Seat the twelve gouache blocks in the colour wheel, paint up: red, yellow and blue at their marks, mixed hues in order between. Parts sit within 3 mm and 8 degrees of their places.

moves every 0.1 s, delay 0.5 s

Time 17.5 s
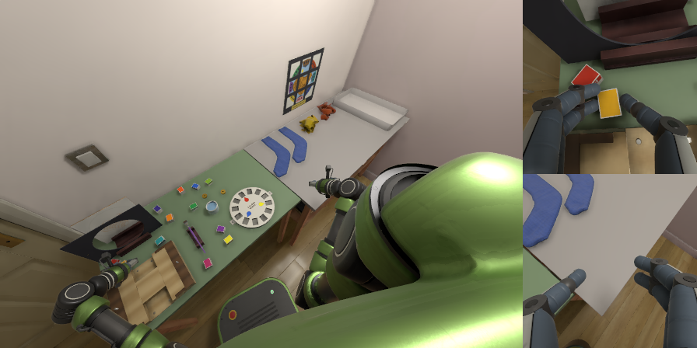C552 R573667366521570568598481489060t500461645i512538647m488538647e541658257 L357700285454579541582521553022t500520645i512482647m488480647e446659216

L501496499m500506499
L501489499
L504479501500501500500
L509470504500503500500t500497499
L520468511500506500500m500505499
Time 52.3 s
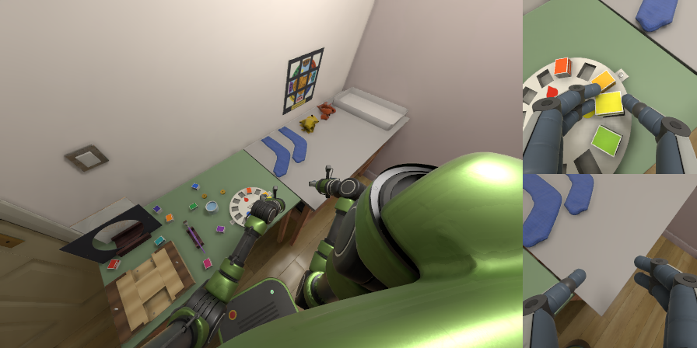C552 R573667366521570568598481489060t500461645i512538647m488538647e540658257 L510694359483571569598520503027t500523645i512480646m488476647e460653244

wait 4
L500500499500501500500
L500502498
L499504498
L499506498
L499507499
L500507499
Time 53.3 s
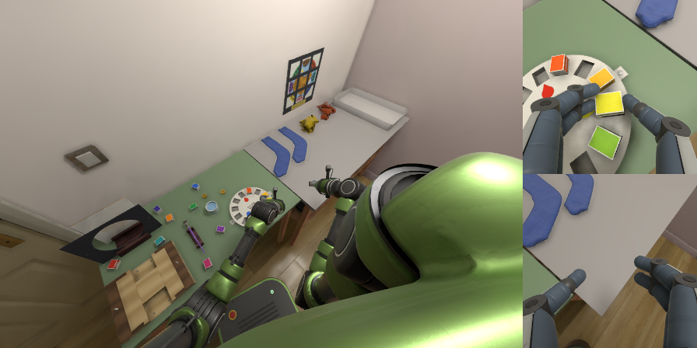C552 R573667366521571568598481489060t500461645i512538647m488538647e540658257 L510695359483571569598520503029t500523645i512479646m488477647e460653244

L500506499
L500505499
hold
hold
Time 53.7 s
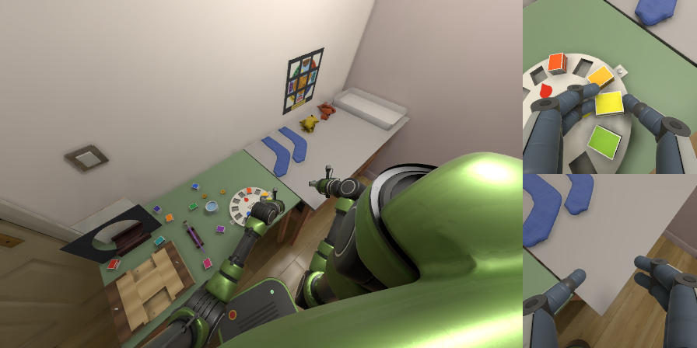C552 R573667366521571568598481489060t500461645i512538647m488538647e540658257 L510697359484571569598520502029t500523645i512479646m488477647e460653244

hold
Lt500499500m500502500
Lt500501500m500501500
Lt500502500i500498500m500498500
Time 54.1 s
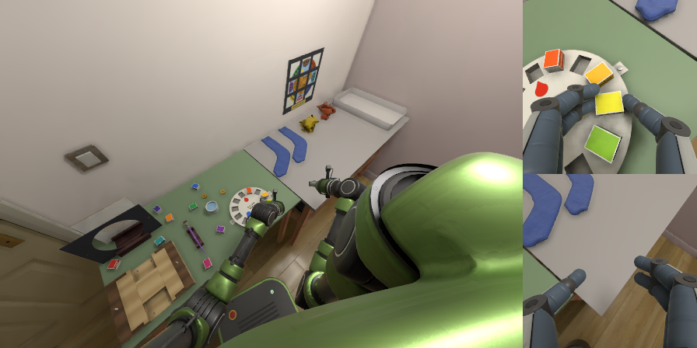C552 R573667366521571568598481489060t500461645i512538647m488538647e540658257 L510699359484571569598520502029t500523645i512479646m488477647e460653244

Lt500503500i500497500m500497500
Lt500505500i500495500m500496500
Lt500510500i500491500m500493499
Lt500514500i500490500m500492499
hold
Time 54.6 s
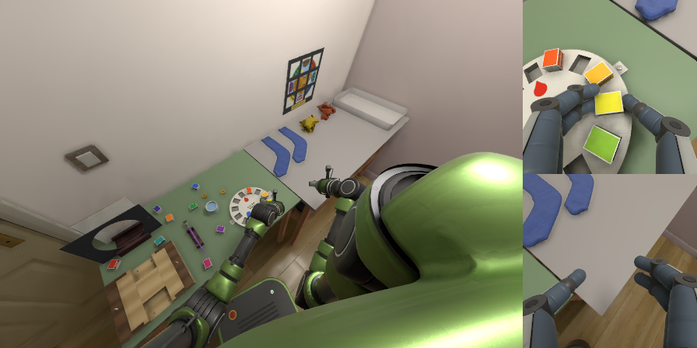C552 R573668366521571568598481489060t500461645i512538647m488538647e540658257 L510699359484571569598520502029t500523645i512479646m488476647e460653244

Lt500504500
Li500498500
L499498499t500498500
hold
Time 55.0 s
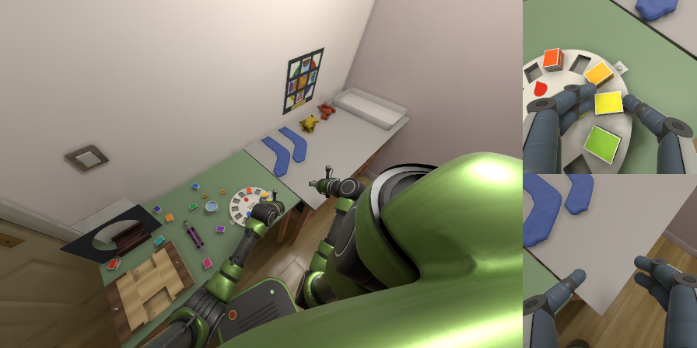C552 R573667366521571568598481489060t500461645i512538647m488538647e541658257 L510699359484571569598520502036t500526645i512474646m488472647e460653244

L499495499
L500491499
L496484495
L489477487500499500500
L478476475499497500500
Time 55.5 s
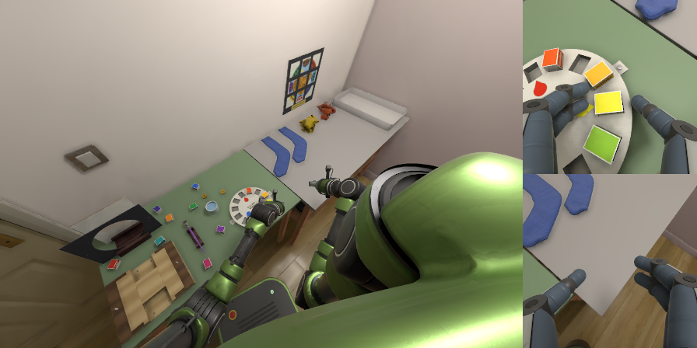C552 R573667366521570568598481489060t500461645i512538647m488538647e540658257 L510699359484571569598520502052t500536645i512467646m488466646e460653244

L466481463498495500500
L458489454498494500500
L454495450498494500500
L453498448498493500500
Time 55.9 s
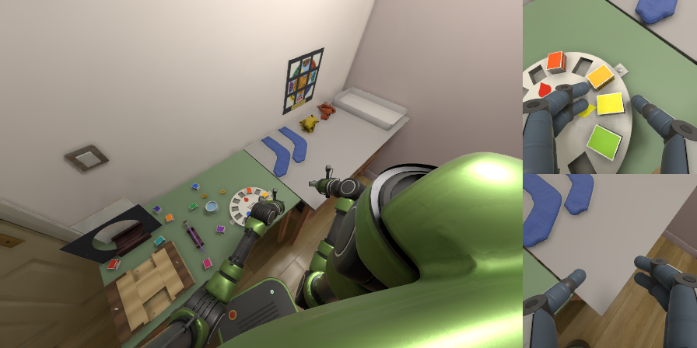C552 R573668366521571568598481489060t500461645i512538647m488538647e540658256 L509695358484571569598520502052t500535645i512467646m488466646e459654243

L453499449497493500500
L453499448497493500500
L454499449497493500500
L453500448498493500500
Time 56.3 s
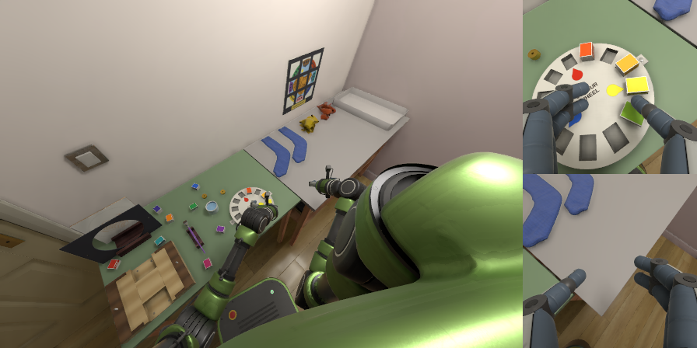C552 R573667366521570568598481489060t500461645i512538647m488538647e540658257 L497690345481573566598520507052t500535645i512467646m488466646e452657230

L454500448498493500500
L453500448498493500500
L454499449497494500500
L453499449497494500500
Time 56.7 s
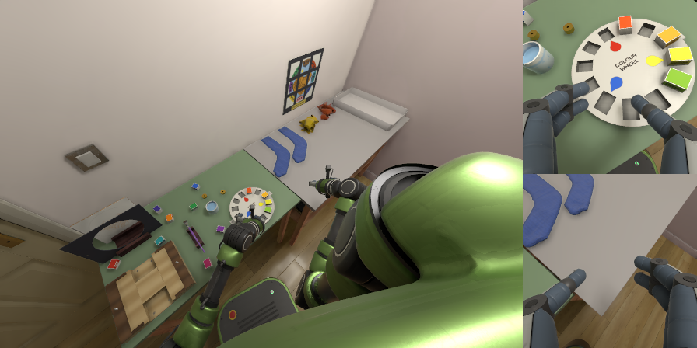C552 R573668366521571568598481489060t500461645i512538647m488538647e541658257 L482690328476575562597520514052t500535645i512467646m488466646e443659213

L453499449497493500500
L455500450498493500500
L458500454498494500500
L465501461498495500500
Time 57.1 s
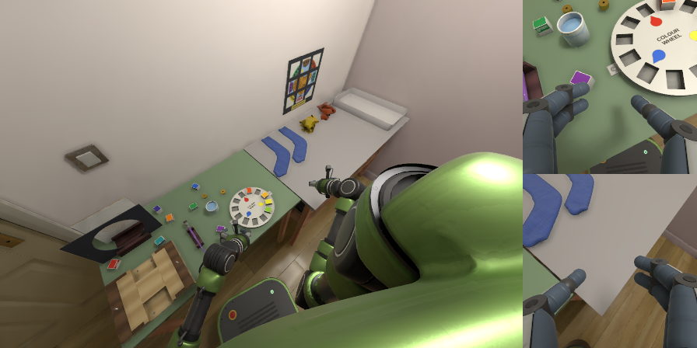C552 R573667367521570568598481489060t500461645i512538647m488538647e541658257 L467690312472576558596520520052t500535645i512467646m488466646e437656195

L474503471
L484506481499497501500
L491510490
L496510496
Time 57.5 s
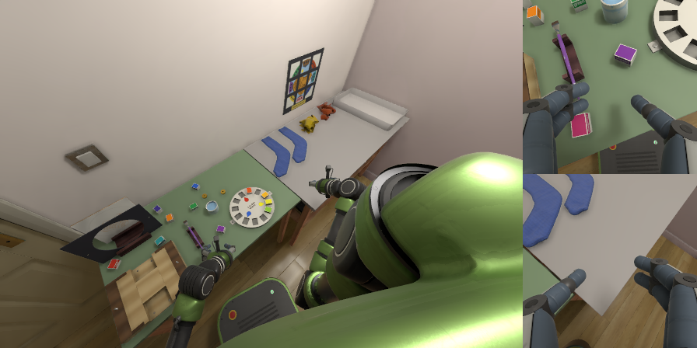C552 R573667367521570568598481489060t500461645i512538647m488538647e541658257 L453690297469578554595520526052t500535645i512467646m488466646e437651180

hold
hold
hold
hold
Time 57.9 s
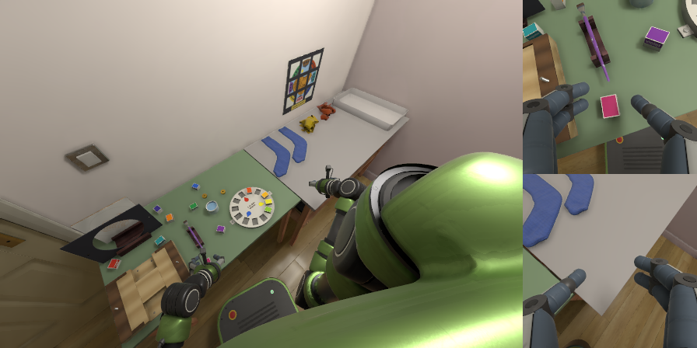C552 R573667367521570568598481489060t500461645i512538647m488538647e541658257 L445692288467579552593520529052t500535645i512467646m488466646e442645168

hold
hold
L500501500
L500501501
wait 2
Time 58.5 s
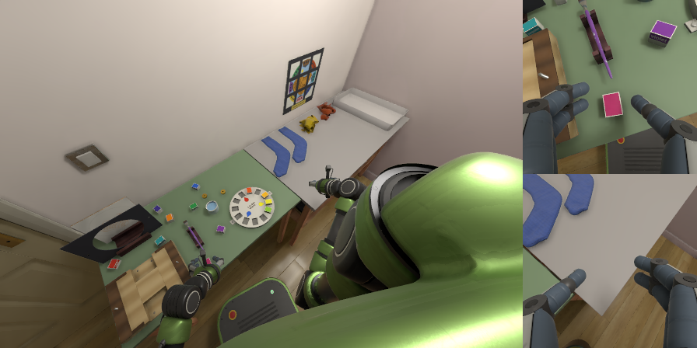C552 R573667367521570568598481489060t500461645i512538647m488538647e541658257 L444694287466579552593521530052t500535645i512467646m488466646e442645167

hold
L501508499t500496500i500504500m500504500
L501515499t500488500i500511500m500512500
L501518499i500512500
L501515499t500489500i500512500m500512500
L501510500t500499500i500501500m500501500
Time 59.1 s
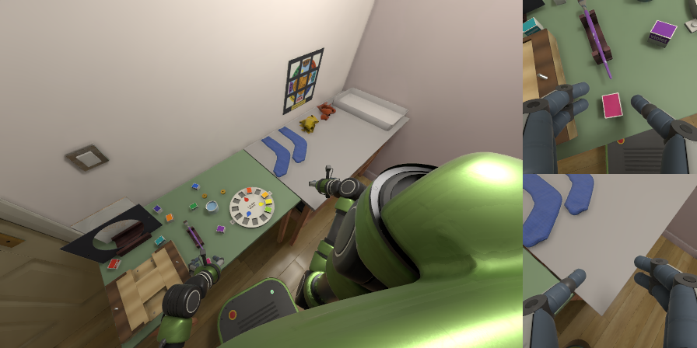C552 R573667367521570568598481489060t500461645i512538647m488538647e541658257 L444694288466579551593521530052t500535645i512467646m488466646e442645168

Lt500495499i500503499m500504499
L500502500t500498500i500501500m500501500
Lt500497500i500503500m500503500
Lt500497499i500504499m500504499
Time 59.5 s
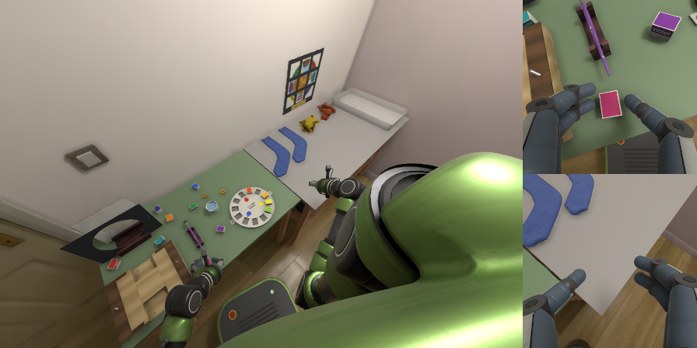C552 R573667367521570568598481489060t500461645i512538647m488538647e541658257 L444699288466579551593521530029t500524645i512478646m488477646e442645168

Lt500501500i500499500m500499500
Lt500497500i500501500m500502500
Lt500496499i500502500m500503499
L500496499
